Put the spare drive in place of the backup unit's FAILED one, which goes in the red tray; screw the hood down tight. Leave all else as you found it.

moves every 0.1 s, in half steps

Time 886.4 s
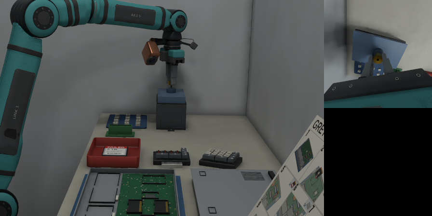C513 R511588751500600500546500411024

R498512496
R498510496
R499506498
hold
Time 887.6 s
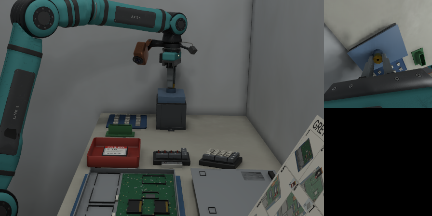C513 R511590750500600500465500406023

R499502498500648500500
R499502498500648500500
R499502498500648500500
R499502498500648500500
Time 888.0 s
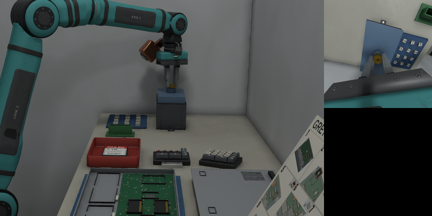C513 R511590751500600500407500463023

R499502498500648500500
R499502498500648500500
R498502496500648500500
R498502496500648500500
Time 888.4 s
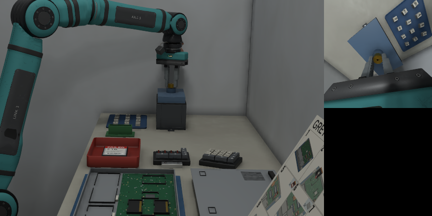C513 R512590751500600500410500545023

R498502496500648500500
R497502497500646500500
R497502497500646500500
R497502497500648500500
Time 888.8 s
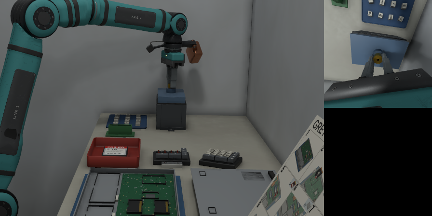C513 R512590750500600500472500596023

R497502499500648500500
R497502499500648500500
R497502499500648500500
R497502499500648500500
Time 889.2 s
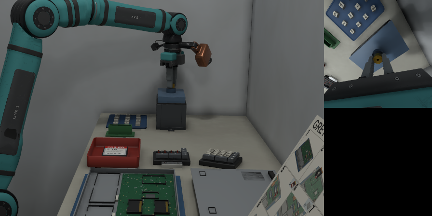C513 R512590750500600500553500585023

R497502499500648500500
R497502499500648500500
R497502499500648500500
R497500499500648500500
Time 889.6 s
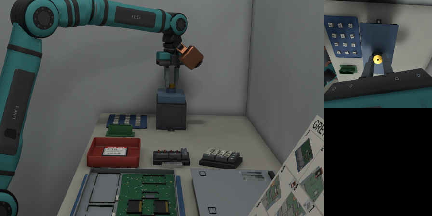C513 R511590750500600500598500518023

R497500499500646500500
R498500501500636500500
R498500501500620500500
R498500501500582500500
